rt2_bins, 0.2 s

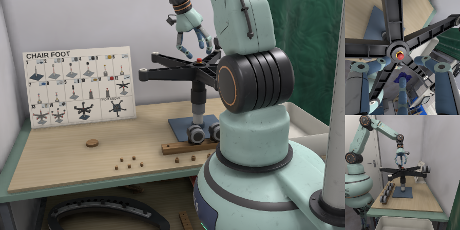R -67 -509 328, -40 -7 -92, -92 2 40, 60, tips 0 -38 146, 33 19 147, -33 19 147. Base. Camera 294 576 581, -21 -89 -40, -97 24 -2

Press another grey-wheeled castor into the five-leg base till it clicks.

0 150 158 116 130 127 127 147 128 128 128 128 128 128 128 128 128 128 128 128
